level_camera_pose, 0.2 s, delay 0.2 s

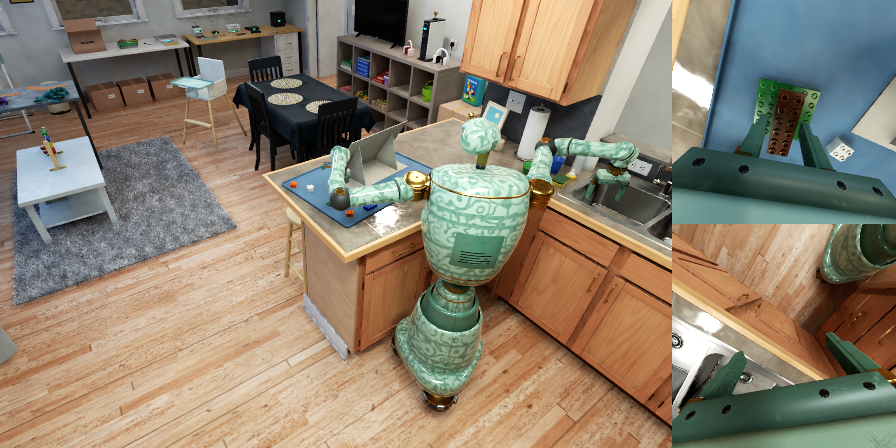R 1149 917 1417, 0 100 0, -99 0 12, 110. L 23 1037 1619, 0 100 0, 60 0 80, 43. Base. Camera 1098, 0 60 80, 100 0 0
R787729604500600500401500512110 L506759655500600500560500580043 B500500500

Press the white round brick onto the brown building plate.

L506755655
